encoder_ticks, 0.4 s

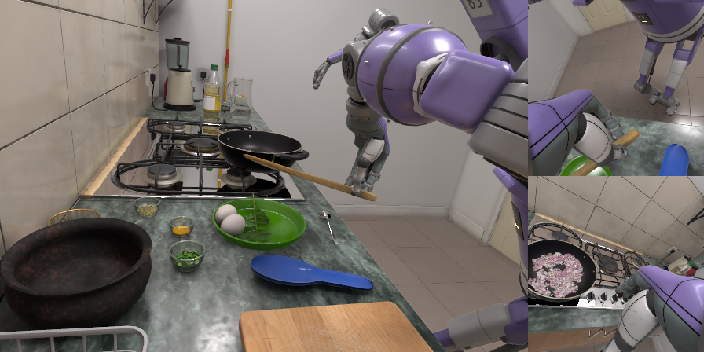R joints 125 61 -55 104 -103 99 -142, 520 -285 1161, 0 0 -100, 100 0 0, 96, tips 15 -12 123, 21 106 124, 4 106 125, -13 107 122. L joints 149 65 -102 124 122 -83 -51, 364 202 1031, 11 30 -95, 32 89 32, 7, tips 16 -33 125, 22 -55 126, 4 -55 125, -13 -55 122. Torso joints 384. Camera 345 802 1252, 30 -88 -35, -93 -36 10
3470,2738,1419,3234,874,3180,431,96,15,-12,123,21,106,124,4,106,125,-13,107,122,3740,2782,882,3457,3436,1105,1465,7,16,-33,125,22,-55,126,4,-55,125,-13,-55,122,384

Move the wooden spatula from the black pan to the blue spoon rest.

3470,2738,1419,3234,873,3180,431,96,15,-12,123,21,106,124,4,106,125,-13,107,122,3712,2998,878,3566,3430,1167,1527,0,16,-56,117,20,-43,121,4,-46,121,-13,-53,121,384
